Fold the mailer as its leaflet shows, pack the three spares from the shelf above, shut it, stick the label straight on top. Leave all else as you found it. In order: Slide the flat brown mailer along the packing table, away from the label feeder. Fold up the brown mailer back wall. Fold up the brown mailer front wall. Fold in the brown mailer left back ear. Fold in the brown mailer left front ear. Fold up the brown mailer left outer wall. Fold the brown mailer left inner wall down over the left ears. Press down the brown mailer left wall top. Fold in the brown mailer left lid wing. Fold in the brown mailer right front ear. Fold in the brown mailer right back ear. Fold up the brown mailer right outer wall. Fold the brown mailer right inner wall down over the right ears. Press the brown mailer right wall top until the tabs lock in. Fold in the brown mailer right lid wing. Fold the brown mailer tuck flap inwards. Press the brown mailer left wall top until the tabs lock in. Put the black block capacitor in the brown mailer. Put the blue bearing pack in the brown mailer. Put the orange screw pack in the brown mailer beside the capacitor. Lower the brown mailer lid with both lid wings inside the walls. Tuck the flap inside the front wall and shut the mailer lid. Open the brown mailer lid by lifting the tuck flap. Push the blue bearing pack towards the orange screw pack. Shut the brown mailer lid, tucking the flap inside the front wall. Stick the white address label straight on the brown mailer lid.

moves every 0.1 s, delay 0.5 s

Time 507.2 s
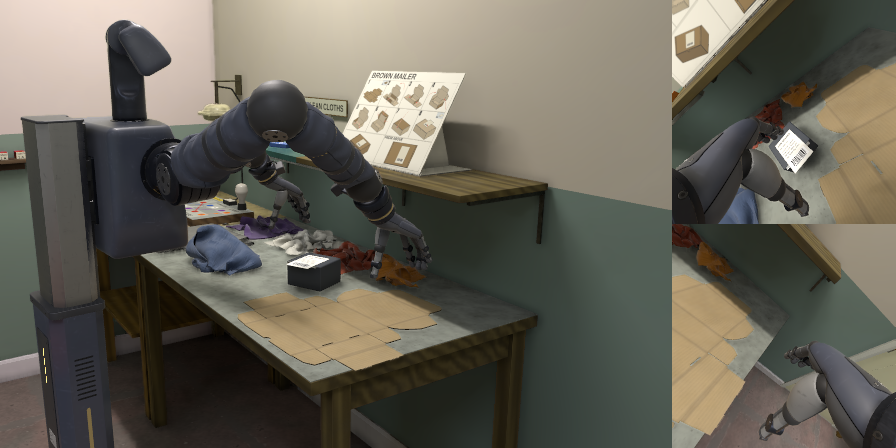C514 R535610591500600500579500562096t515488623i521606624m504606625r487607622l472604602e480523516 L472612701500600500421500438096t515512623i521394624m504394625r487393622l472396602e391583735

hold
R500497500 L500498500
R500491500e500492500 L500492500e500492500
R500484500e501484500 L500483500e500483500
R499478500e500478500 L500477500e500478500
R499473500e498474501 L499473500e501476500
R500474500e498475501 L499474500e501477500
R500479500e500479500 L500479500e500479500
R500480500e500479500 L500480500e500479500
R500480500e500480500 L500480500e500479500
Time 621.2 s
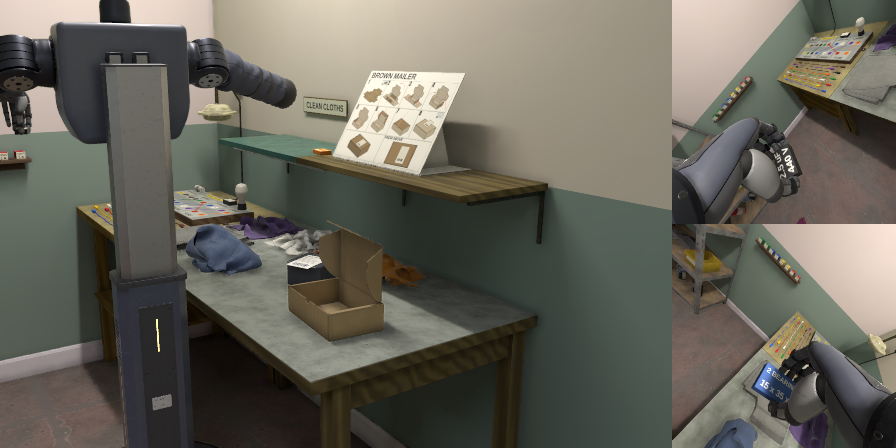C514 R372552778500600500431500573038t515517625i521570625m503569625r487569622l473567609e469528757 L284552730500600500523500403045t515483624i521423625m504423625r488430621l472428609e247528640

Lt501487498i499509499m501506499 B463500500
B471500501
B479500501
B488500500
hold
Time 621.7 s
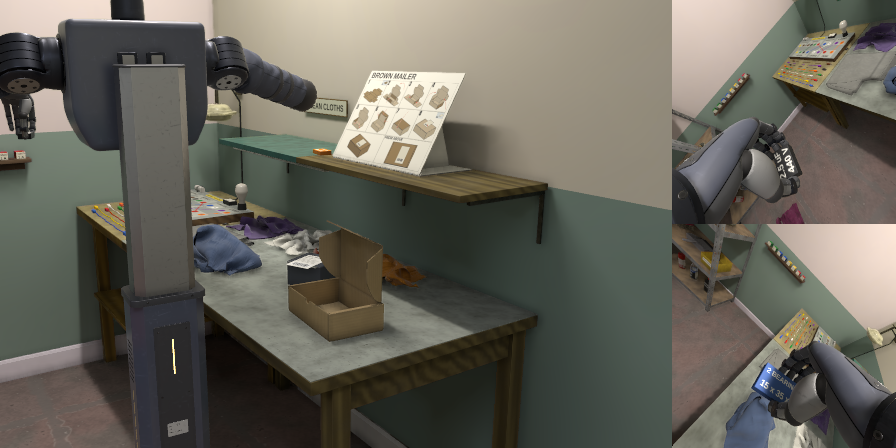C514 R387552750500600500431500573038t515517625i521570625m503569625r487569622l473567609e482528731 L299552703500600500523500403045t515483624i521423625m504423625r488430621l472428609e261528614

B500500495
B501500489
B500500481
B500500474
R503499498 B500500467
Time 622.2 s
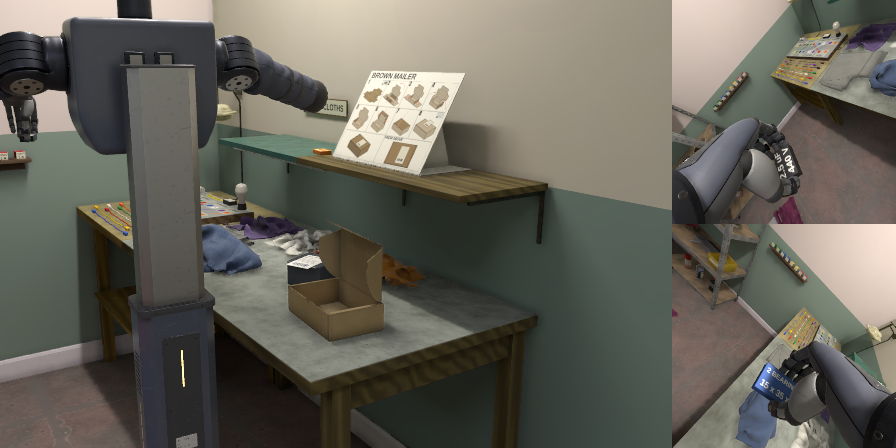C514 R393552739500600500431500572038t515517625i521570625m503570625r488569622l473567609e487528723 L305552692500600500523500403045t515484624i521424625m504423625r488430621l472428609e266528605

L502499500 B500500462
R501500501 B500500456
B500500450
B500500444
B500500439
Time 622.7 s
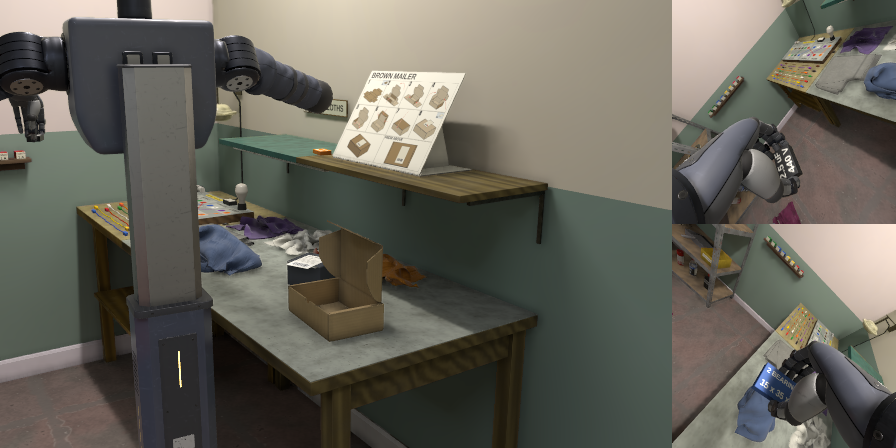C514 R400552741500600500436500577038t515517625i521570625m503570625r488569622l473567609e495528716 L309552699500600500517500401045t515484624i521424625m504423625r488430621l472428609e265528616

B500500435
R501499499 L501500500 B500500431
B500500427
B500500423
B500500421
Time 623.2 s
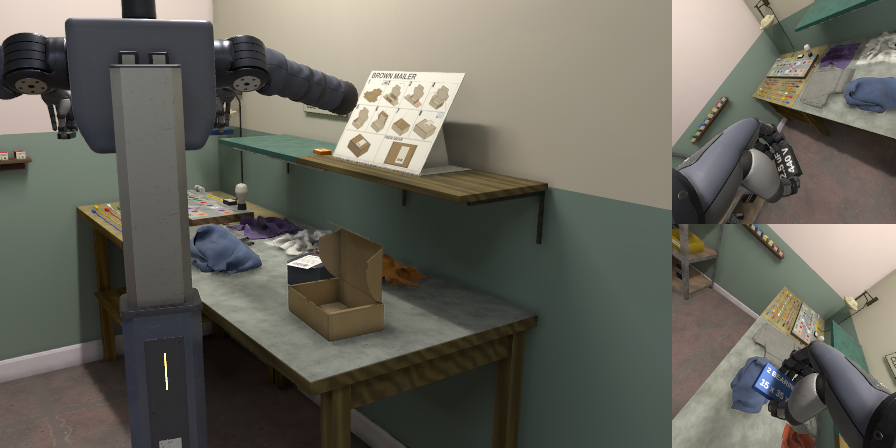C514 R424552739500600500451500587038t515517625i521570625m503570625r488569622l473567609e514528696 L327552715500600500499500400045t515484624i521424625m504423625r488430621l472428609e269528643

L501499499 B500500419
B500500417
R501500499 B500500415
B500500415
R500499499 B500500415
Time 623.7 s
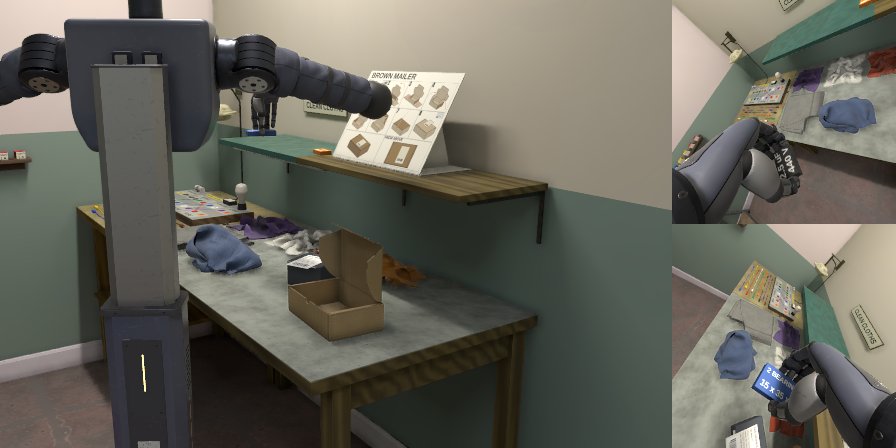C514 R457552729500600500476500597038t515517625i521570625m503570625r488569622l473567609e532527662 L357552732500600500472500404045t515484624i521424625m504423625r488430621l472428609e282528679

B500500416
B500500417
B500500419
B500500422
B500500425
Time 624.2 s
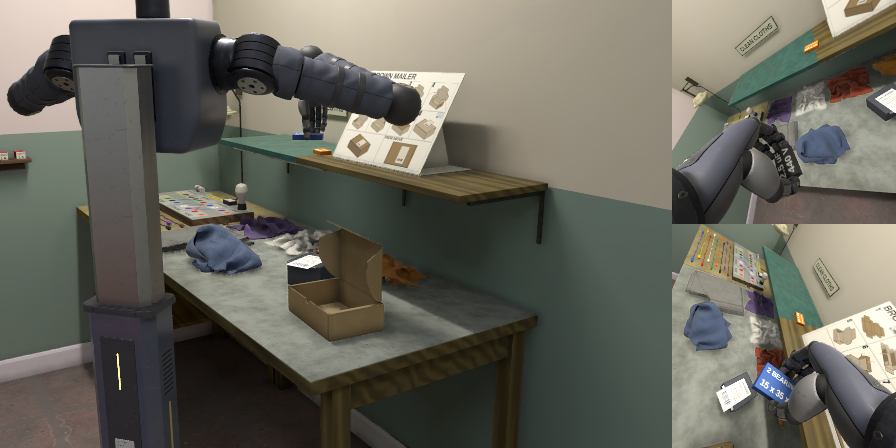C514 R491552706500600500508500600038t515517625i521570625m503570625r488569622l473567609e541527619 L396552740500600500443499418045t515484624i521424625m504423625r488430621l472428609e309528714

B500500428
B500500432
B500500437
L499500500 B500500441
R499499501 B500500446
